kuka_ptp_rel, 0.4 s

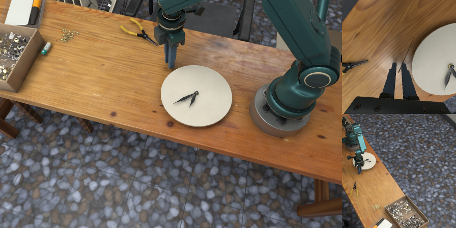R joints 6 42 86 0 52 -48, 328 -76 743, -1 0 -100, -67 74 0, 12. Camera 229 371 1293, 8 -45 -89, -97 -25 4

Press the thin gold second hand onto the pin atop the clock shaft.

PTP_REL {A1 -1.36, A2 4.20, A3 -7.09, A4 0.01, A5 2.96, A6 13.59}
